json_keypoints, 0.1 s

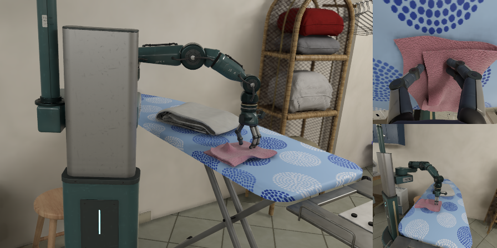R 153 -499 920, -5 -4 -100, -78 -62 6, 40, tips 0 -27 122, 10 28 123, -10 27 123. Camera -1167 -163 1385, 95 -8 -29, -6 -100 6
{"arm": {"points": [158.6, -494.6, 1039.8, 176.5, -480.5, 918.3, 129.5, -517.8, 921.9], "thumb": [0.0, -27.0, 122.2], "index": [9.7, 27.6, 122.9], "middle": [-9.7, 27.4, 123.2]}}

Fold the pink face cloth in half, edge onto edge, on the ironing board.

{"arm": {"points": [157.3, -495.7, 1038.3, 171.7, -484.3, 917.0, 131.9, -515.8, 920.0], "thumb": [0.0, -22.0, 122.2], "index": [9.7, 23.5, 122.9], "middle": [-9.7, 22.4, 123.2]}}
